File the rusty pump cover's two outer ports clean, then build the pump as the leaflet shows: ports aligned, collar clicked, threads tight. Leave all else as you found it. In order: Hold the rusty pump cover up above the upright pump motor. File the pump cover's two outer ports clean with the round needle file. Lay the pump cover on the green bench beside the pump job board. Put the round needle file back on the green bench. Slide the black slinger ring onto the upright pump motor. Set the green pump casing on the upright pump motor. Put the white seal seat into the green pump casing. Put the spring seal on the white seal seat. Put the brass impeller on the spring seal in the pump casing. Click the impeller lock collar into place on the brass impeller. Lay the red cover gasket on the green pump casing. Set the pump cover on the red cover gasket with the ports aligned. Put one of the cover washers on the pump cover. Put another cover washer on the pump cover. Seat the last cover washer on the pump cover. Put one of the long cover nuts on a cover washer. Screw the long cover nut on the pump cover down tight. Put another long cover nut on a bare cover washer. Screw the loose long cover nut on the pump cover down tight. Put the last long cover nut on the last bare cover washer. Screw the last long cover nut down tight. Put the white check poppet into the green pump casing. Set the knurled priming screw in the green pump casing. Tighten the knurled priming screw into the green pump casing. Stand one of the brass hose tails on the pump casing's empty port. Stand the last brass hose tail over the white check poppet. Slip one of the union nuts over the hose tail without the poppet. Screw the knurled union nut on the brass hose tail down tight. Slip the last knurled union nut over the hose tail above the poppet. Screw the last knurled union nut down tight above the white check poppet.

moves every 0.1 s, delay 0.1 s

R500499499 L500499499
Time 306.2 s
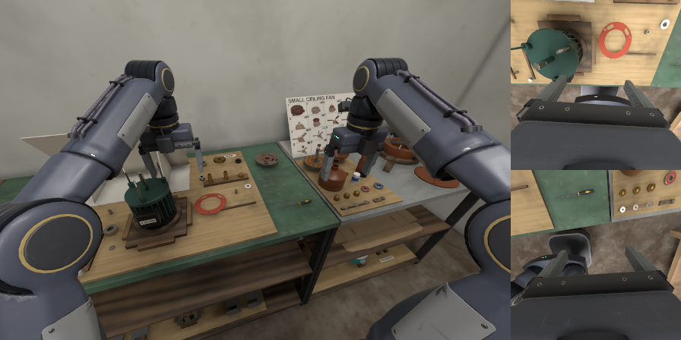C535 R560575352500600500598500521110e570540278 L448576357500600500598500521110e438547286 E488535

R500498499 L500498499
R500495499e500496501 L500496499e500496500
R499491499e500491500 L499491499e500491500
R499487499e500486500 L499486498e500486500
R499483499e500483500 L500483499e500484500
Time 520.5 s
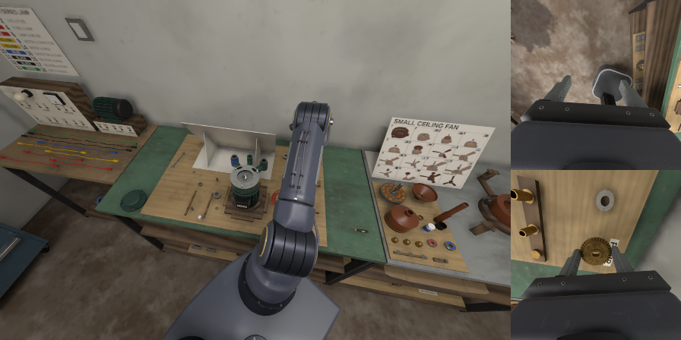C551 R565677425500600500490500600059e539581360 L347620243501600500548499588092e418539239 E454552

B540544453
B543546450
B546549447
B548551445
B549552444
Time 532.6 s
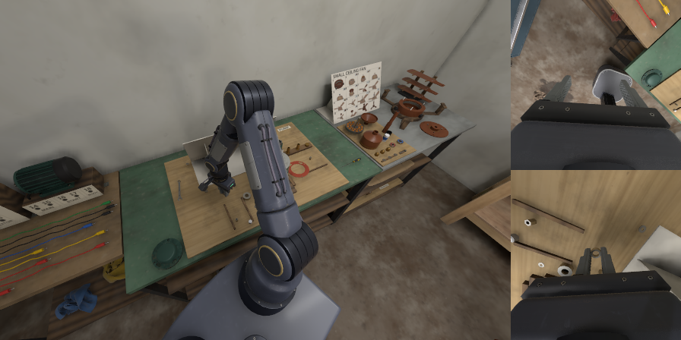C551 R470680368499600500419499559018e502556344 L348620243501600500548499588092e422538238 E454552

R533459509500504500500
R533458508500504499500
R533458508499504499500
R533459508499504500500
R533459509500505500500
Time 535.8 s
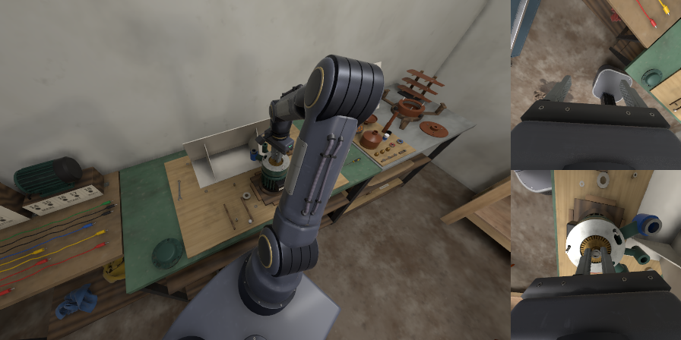C551 R523647383500600500434500576018e534540323 L347621244501600500548499588092e422539239 E454552

R501513499
hold
hold
R501507499
R501504499
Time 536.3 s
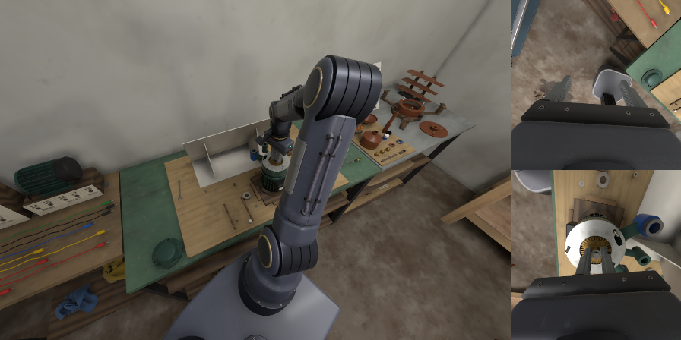C551 R523647383500600500434500576018e534540324 L347621244501600500548499588092e422539239 E454552

R501502499500500500500
R501500499
R501498499
R501497499
R501496499
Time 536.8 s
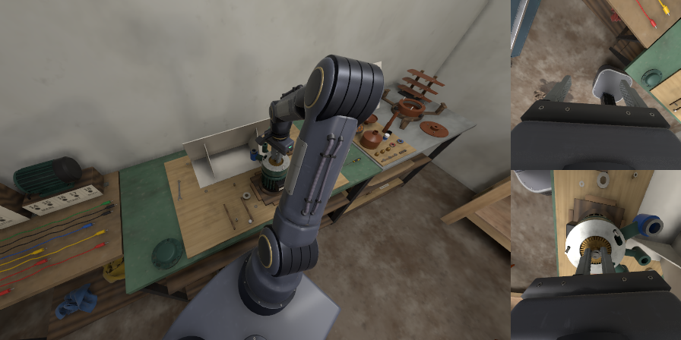C551 R522647383500600500435500576018e534540322 L347620243501600500548499588092e422539238 E454552

hold
hold
R501498499
R501499499
hold
hold
R501499499500500500511
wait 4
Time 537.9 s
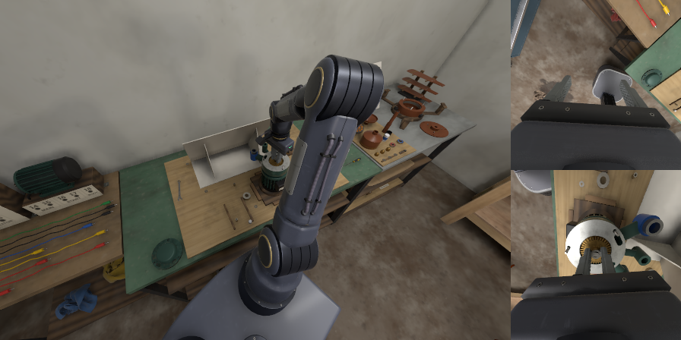C551 R523647383500600500435500576029e534540322 L347620243501600500548499588092e422539238 E454552

hold
R500493499
R500481499
R505476503500506500506
R514481509500516500500
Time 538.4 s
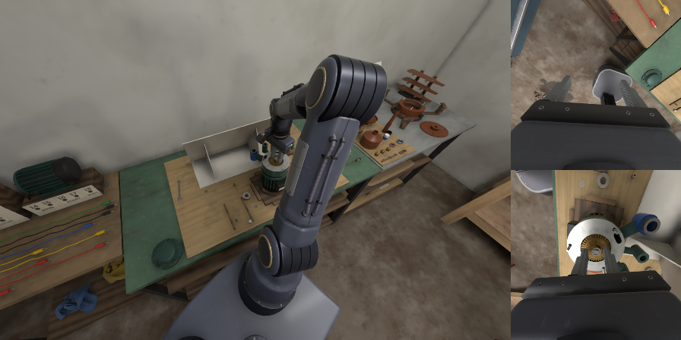C551 R523642383500600500435500576029e535538319 L347620243501600500548499588092e422539238 E454552

R523490514499525499500
R528496518498531499500
R530502519498534499500
R529506519499535499500
R530513519500535498500
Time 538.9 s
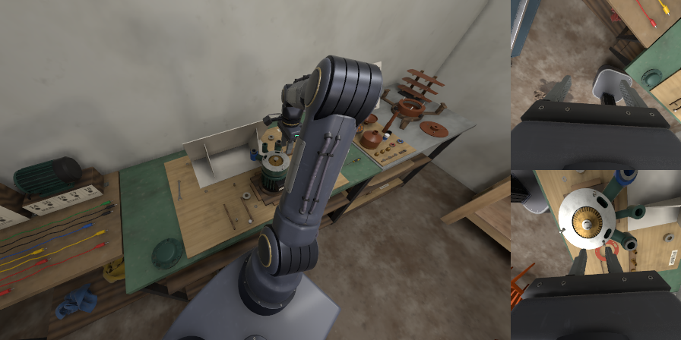C551 R537640393501600497488503599035e534542327 L347620243501600500548499588092e422539238 E454552

R532522520500535498500
R532531521499534498500e493524536
R532538520499533498500e494529539
R530540520500533498500
R530540519500533497500
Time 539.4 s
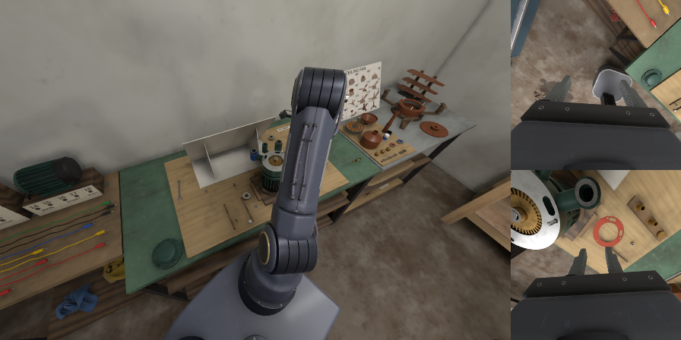C551 R552655403502600494544504590035e532556345 L347621243501600500548499588092e422539238 E454552

R529538518500532497500
R526536516500529497500
R523531514501525498500
R517524511501520498500
R511514507501513499500
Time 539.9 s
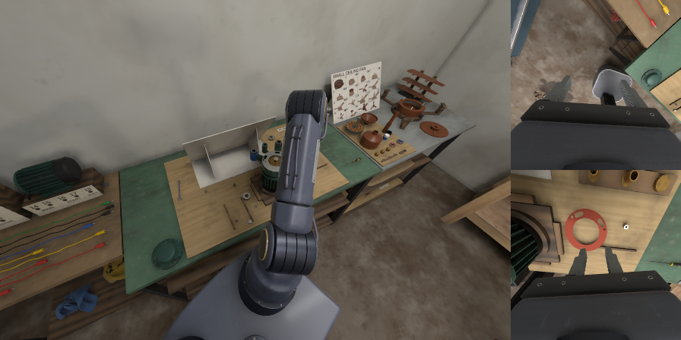C551 R566674412503600492584502554035e534575359 L347621243501600500548499588092e421539238 E454552

hold
R501499499
hold
hold
hold
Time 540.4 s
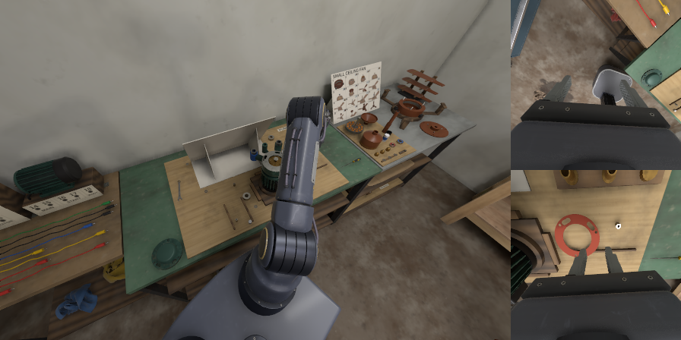C551 R568677414503600492588501548035e535576360 L347621243501600500548499588092e421539238 E454552

R500508499500500499500
R500518499499501499500
R500526499
R500527499
R500524498
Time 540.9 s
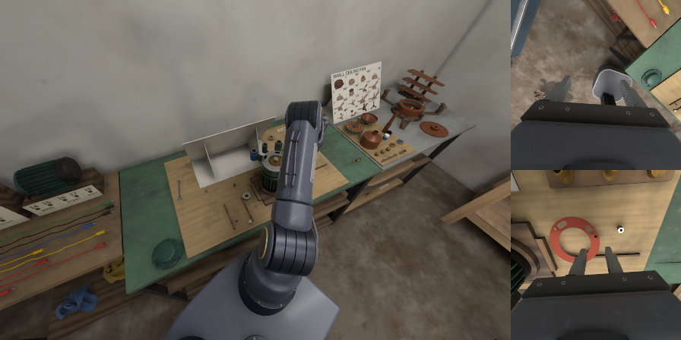C551 R568687413504600491588501547035e535583363 L347621243501600500548499588092e421539238 E454552

R500518498500501499500
R500513499
R500510499500500500500
R500507499
R500505499
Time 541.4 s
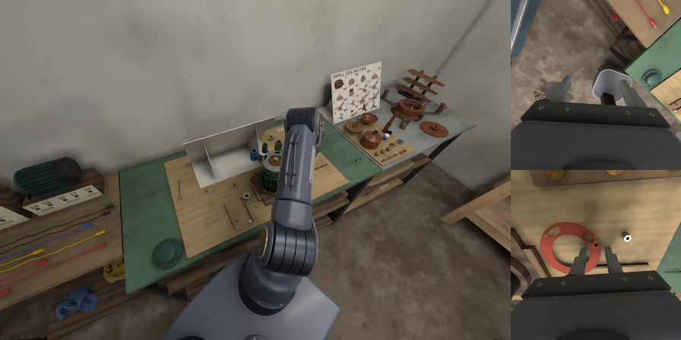C551 R568695413504599491589501546035e535588364 L347621243501600500548499588092e421539238 E454552

R500502499
hold
R500499498500500500466
hold
hold
R500499499
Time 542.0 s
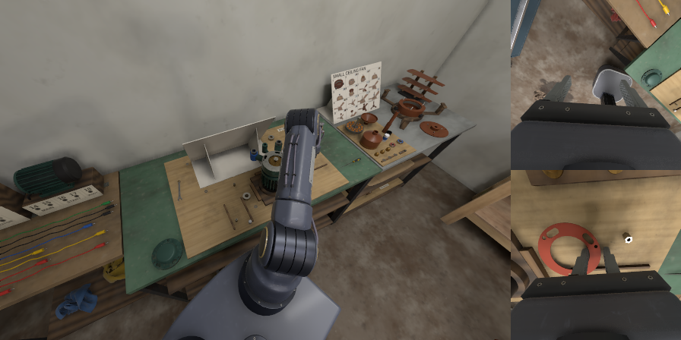C551 R568695413504599491589500546022e536589365 L347621243501600500548499588092e421539238 E454552

hold
hold
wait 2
R500488499
R499475498
R496461497501499500500
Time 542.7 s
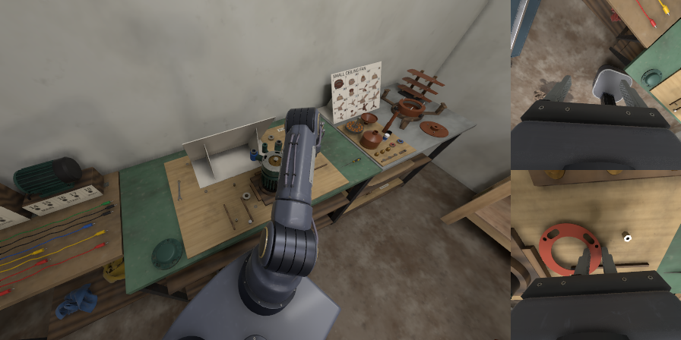C551 R568691413504599491589501546021e535585363 L347621243501600500548499588092e421539238 E454552

R494454496
R492449495500499500500
R492448494500499501500e491468483
R491447494500498501500
R491447494
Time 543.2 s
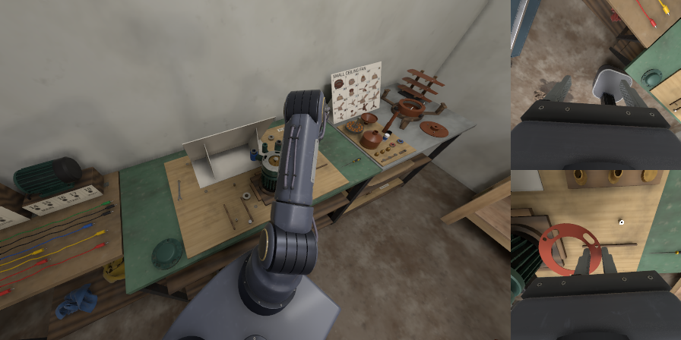C551 R564665411504600492587500549021e531567355 L347620243501600500548499588092e422539238 E454552

R490447494500499500500
R487449493501498500500
R478459488501496501500
R468469483501494502500
R460482479502493502500
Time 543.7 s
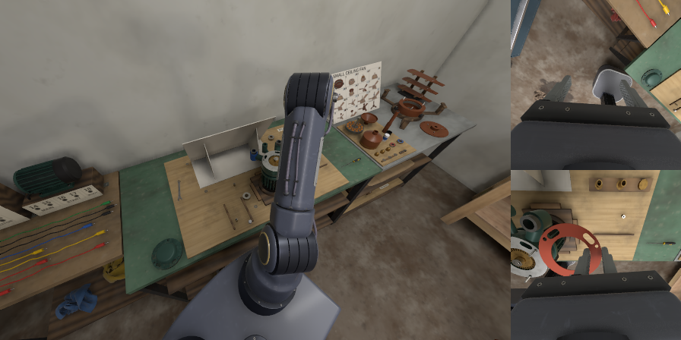C551 R553641406503600494584501554021e528552342 L347620243501600500548499588092e422539238 E454552

R456493476503493502500
R455498476502493502500
R460499479502493501500
R467500483502494501500
R477500487501496501500
